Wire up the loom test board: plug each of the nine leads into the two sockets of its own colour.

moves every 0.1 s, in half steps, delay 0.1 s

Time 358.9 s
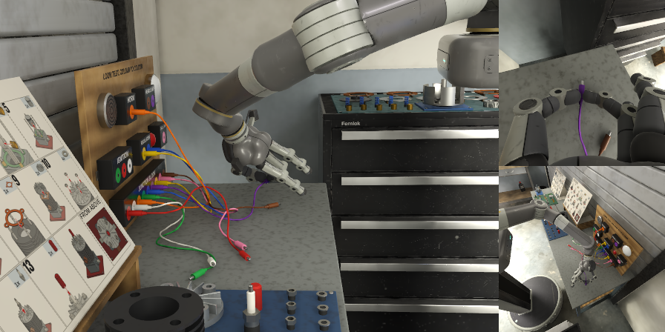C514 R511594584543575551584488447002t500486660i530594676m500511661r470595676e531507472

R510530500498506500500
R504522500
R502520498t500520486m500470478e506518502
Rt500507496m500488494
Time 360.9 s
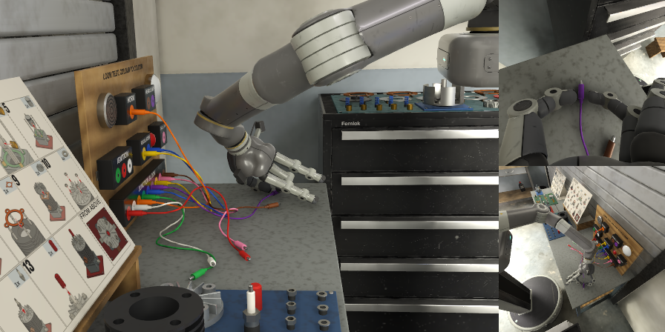C514 R513599584545575548581488443016t500479658i530622659m500519660r470625657e531510474

R500468492494490492500
R500462484492478484500
R498466470492460480500
R499472458492444480500
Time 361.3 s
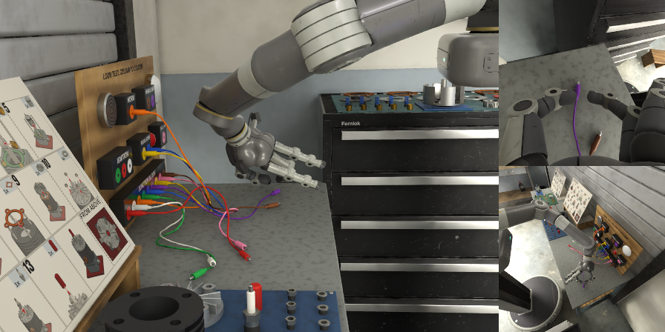C514 R512592581543573552588477459016t500479658i530622659m500519660r470625657e532503468

R503480452494436484500
R503486452498434490500
R503490456500436494500
R505494460500438498500
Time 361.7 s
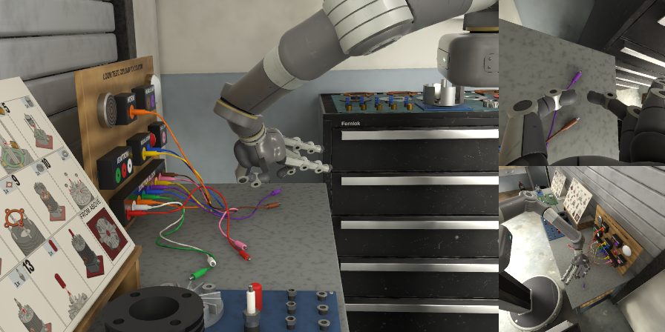C514 R512588571520572567594468507016t500479658i530622659m500519660r470625657e544495449

R504496468500448500500e541454453
R502494478502460502500i500504496e522454474
R500496482502464500500e494422502
R504500484500468500500e463388540
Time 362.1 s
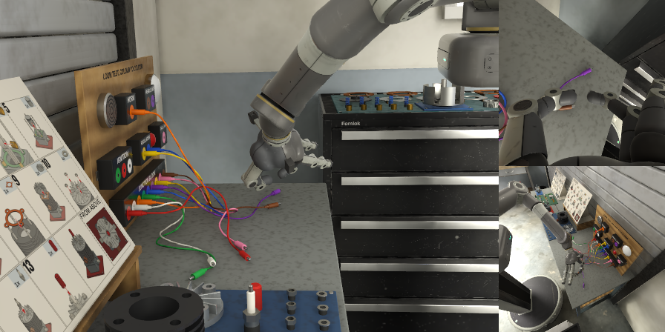C514 R512588565495572570586468539016t500479658i530622659m500519660r470625657e548481443

R504498490500474500500e443370577
R504496494502480500500e441374599
R498494490500480500500e455402595
R498494490500478500500e471436574
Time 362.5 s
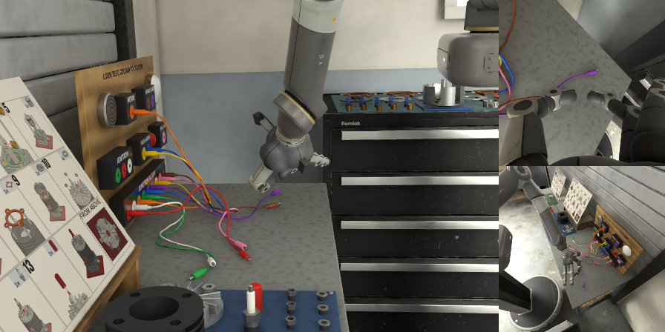C514 R513587562483571568578467553016t500479658i530622659m500519660r470625657e537456462

R498496488500478502500e481458554
R500498486500472502500e481466556
R502496482500456500500e479468566
R502494476498442500500e477478568
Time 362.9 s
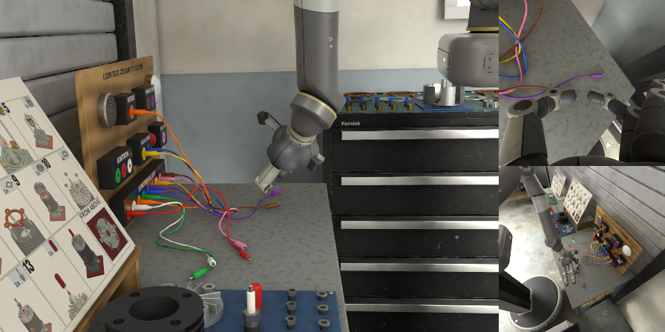C514 R512586559467571562562467571016t500479658i530622659m500519660r470625657e533447474

R502496472498436500500e475492568
R502496472498436500500e473502570
R502496474498436500500
R504496474498434500500
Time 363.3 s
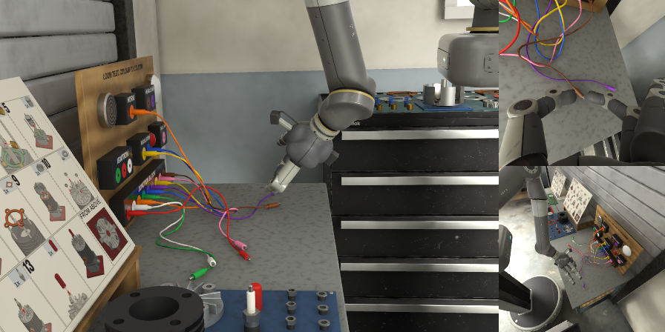C514 R512585552442572539522467592016t500479658i530622659m500519660r470625657e528447488

R504496476500434502500e473530554
R500494478500436502500e477532550
R500496478498434500500e479528548
R500496478498434500500e483528544
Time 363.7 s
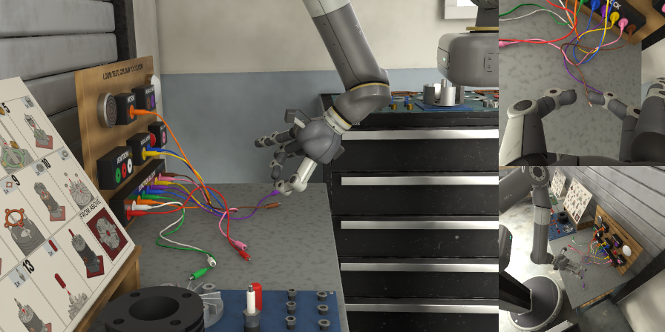C514 R512583545430572506475468591016t500479658i530622659m500519660r470625657e523452498

R500496480500436500500e488528534
R498494478500436500500e490526522
R498494478500434500500e490528512
R496496478500434500500e492530506
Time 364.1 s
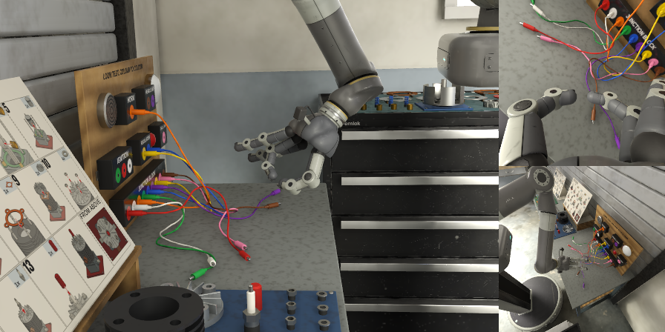C514 R512582538436572472435468569016t500479658i530622659m500519660r470625657e521458503

R492496476500436500500e494528496
R490496474500436500500e496528490
R488496472500436500500e498530486
R486498470500436500500e498530478
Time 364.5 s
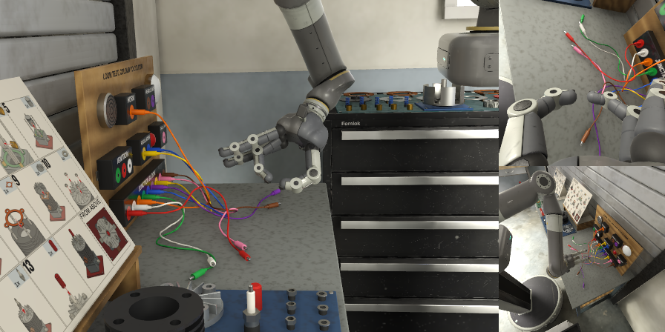C514 R510581531457572445410468529016t500479658i530622659m500519660r470625657e520464500

R484498468500436502500e498528474
R482500464500436500500e500528474
R478502462500438500500e504524466
R476502462500440500500e504528470
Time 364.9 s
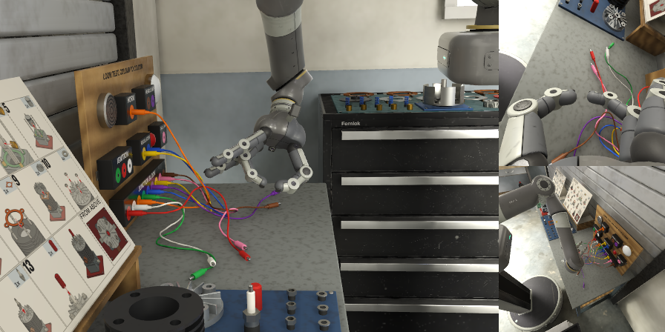C514 R507581523488572431407468483016t500479658i530622659m500519660r470625657e521470494

R474504462500446500500e504526470
R470506464500456500500e504522474
R468510464500470500500e504522478
R460514463502482496500e504516482
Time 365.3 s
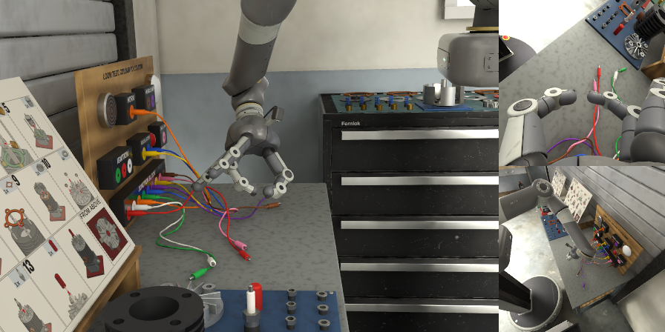C514 R501583515513572431418468452016t500479658i530622659m500519660r470625657e522476488

R450520463508494486500e504516484
R444526467514500480500
R446526473514500480500
R456520481510500484500
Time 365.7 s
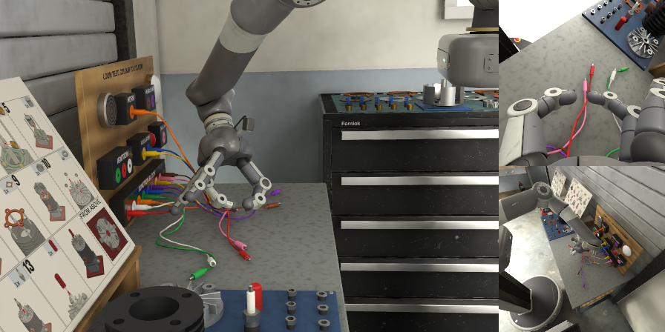C514 R490588508525574438417484447016t500479658i530622659m500519660r470625657e522480486

R474514492506502492500
R486506496
R494502498
hold
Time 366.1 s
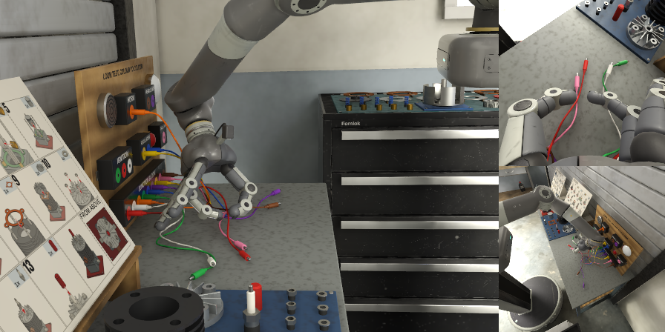C514 R486590507528575440416489447016t500479658i530622659m500519660r470625657e521482488

hold
hold
R506504496
R514510492
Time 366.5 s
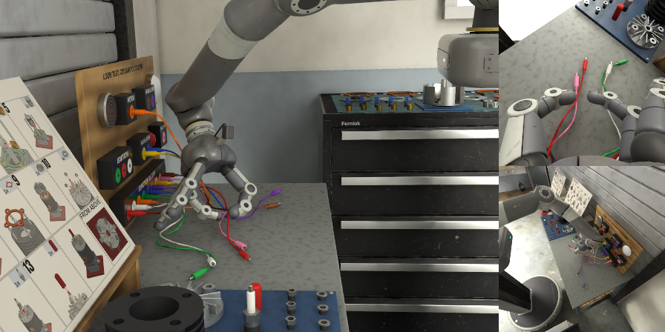C514 R487590506527575440416488447016t500479658i530622659m500519660r470625657e522482487

R520516484504500502500
R522520478
R520522478504500502500
R516522484504500502500
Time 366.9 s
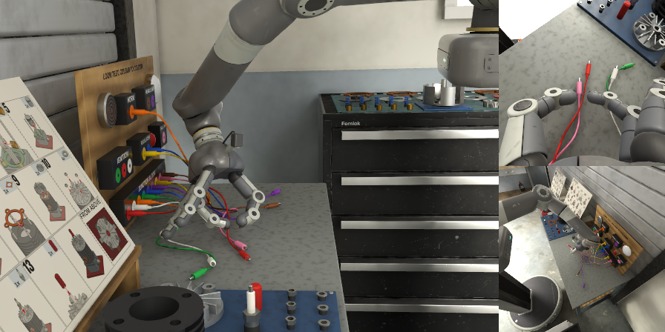C514 R491595502526577442416488447016t500479658i530622659m500519660r470625657e524484481

R510522490502500502500e508520480
R506522494
R502518498
R500510500t500504500i500503497m500495500
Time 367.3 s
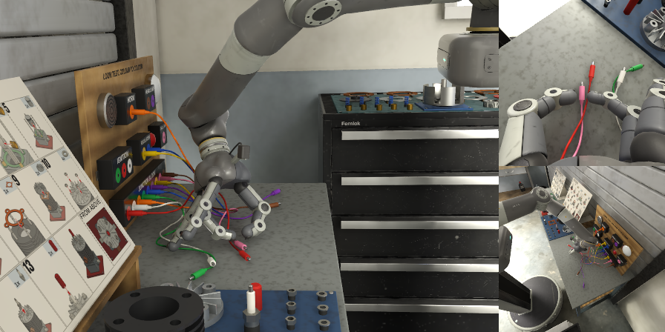C514 R492599501526578442416488447016t500479658i530622659m500519660r470625657e525487478

R500504500t500505500
R500504500m500495500
R500502500t500504500i500503497m500495500
Rt500504500m500495500
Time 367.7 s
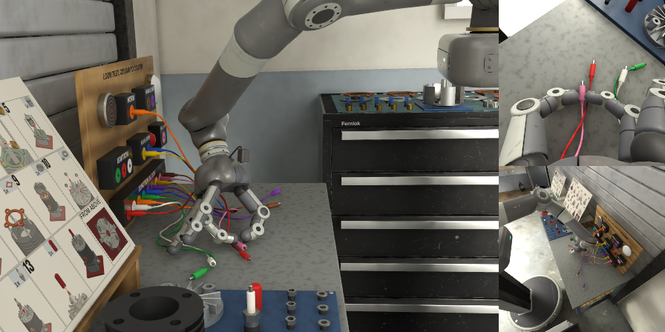C514 R492600501526578442416488447007t500484658i530621660m500514660r470625657e525488479

R500502500m500495500
R500506500t500504500m500494500
Rt500503497i500503497m500492495r500499500
Rt500513491i500500499m500477484r500496503
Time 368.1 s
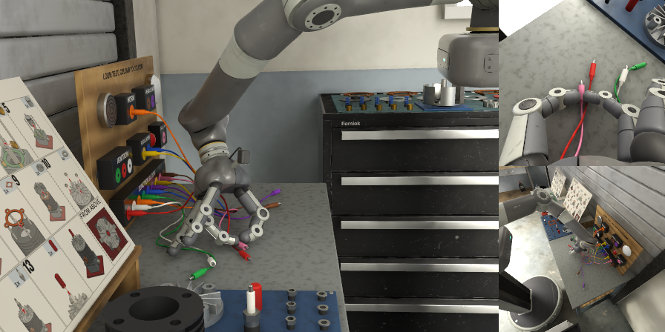C514 R492601501526578442416488447003t500485659i530621661m500511662r470624658e524488479

R502498500t500522484i500497503m500466472r500493506
R502494500t500524482i500494505m500464469r500492506
R500488500i500494505r500492506
R500484500t500525481i500493505m500463469r500492506
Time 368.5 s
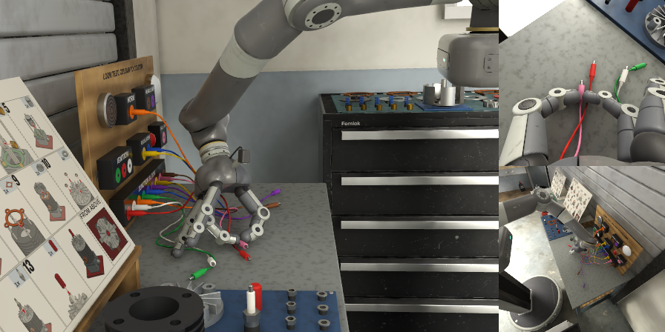C514 R493600501526578442416488447002t500485659i530615666m500511661r470615664e525487478

R500478500i500494504r500492505
R500472500i500496503r500492505
R500474500i500495503r500492505
R500478500r500492505
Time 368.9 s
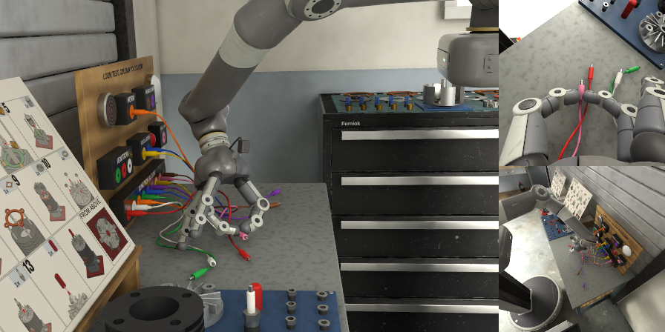C514 R492594501525578442416488447002t500485659i530609670m500511661r470607670e525483478

R500488500i500498501r500492505
Ri500497501r500492504
hold
Ri500496502
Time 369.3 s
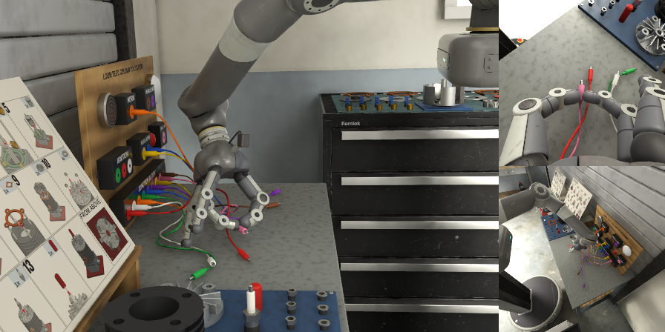C514 R492593501526578442416488447002t500485659i530603672m500511661r470597675e525482477

R500498500i500494503r500497501
R500492502
R504486504
R512482514496506506500i500496501e502488496
R522482524492512514500
